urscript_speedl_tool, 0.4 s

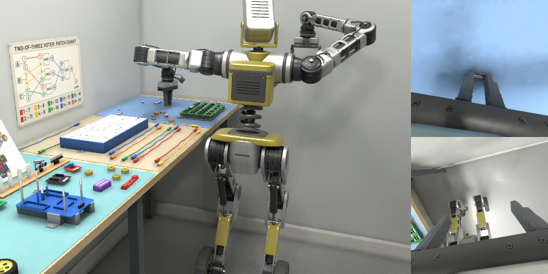R 483 269 2052, 1 100 0, 95 -1 -30, 110. L -189 519 2210, 0 100 0, -59 0 -81, 19. Base. Camera 536, 1 30 95, 100 -2 0

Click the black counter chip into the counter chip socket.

speedl(in_tool([0.000, 0.000, 0.000, 0.00, 0.00, 0.00]), a=5) # right
rq_move(0) # right
speedl(in_tool([0.068, -0.027, -0.116, 0.00, -0.01, 0.51]), a=5) # left
rq_move(255) # left
set_base([0.000, 0.000, 0.000])
